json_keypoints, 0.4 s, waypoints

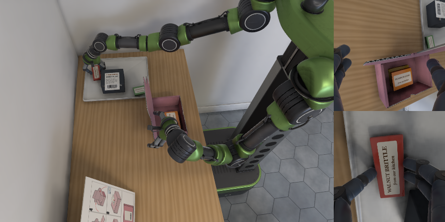R 810 -382 22, 0 -9 -100, -99 -11 1, 40, tips 0 -28 145, 12 29 146, -12 29 146. L 535 121 205, 40 -44 -80, -21 -90 38, 121, tips 0 70 145, 12 -68 146, -12 -68 146. Base. Camera 589 595 1123, -11 -52 -85, -99 14 4
{"right": {"points": [809.7, -371.4, 142.0, 840.1, -378.3, 22.3, 780.3, -385.0, 22.6], "thumb": [0.0, -28.1, 144.7], "index": [11.5, 29.0, 146.3], "middle": [-11.5, 29.3, 146.3]}, "left": {"points": [487.2, 173.8, 301.0, 520.3, 57.9, 231.6, 550.4, 184.1, 177.6], "thumb": [0.0, 69.5, 145.1], "index": [11.5, -67.8, 146.4], "middle": [-11.5, -68.4, 146.2]}, "base": [0.0, 0.0, 0.000]}

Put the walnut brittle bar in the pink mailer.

{"right": {"points": [809.8, -373.4, 161.1, 832.8, -381.2, 41.5, 788.4, -386.2, 41.6], "thumb": [0.0, -14.3, 140.8], "index": [11.5, 15.1, 143.4], "middle": [-11.5, 16.3, 143.3]}, "left": {"points": [487.4, 172.1, 301.6, 520.8, 57.5, 230.5, 550.5, 184.2, 178.4], "thumb": [0.0, 69.1, 144.9], "index": [11.5, -68.1, 146.3], "middle": [-11.5, -68.4, 146.0]}}
